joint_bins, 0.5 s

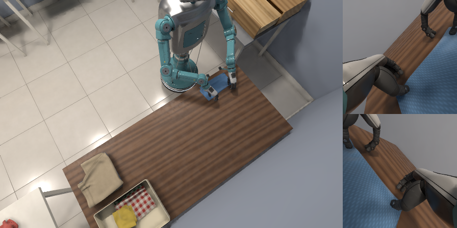R joints 43 24 -52 85 13 -50 39, 597 -117 21, 20 5 -98, 95 24 21, 36, tips 15 21 124, 21 72 126, 4 73 125. L joints 43 16 -50 80 10 -52 37, 600 71 21, 20 -6 -98, -95 25 -20, 35, tips 15 -22 124, 21 -72 125, 4 -73 125. Torso joints 306. Base. Camera 880 -749 1487, -24 17 -96, 58 82 0

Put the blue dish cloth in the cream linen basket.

149 146 117 148 191 128 77 167 129 117 128 128 138 128 128 138 128 129 147 138 178 136 91 128 98 128 130 128 128 128 128 128 128 128 128 128 128 128
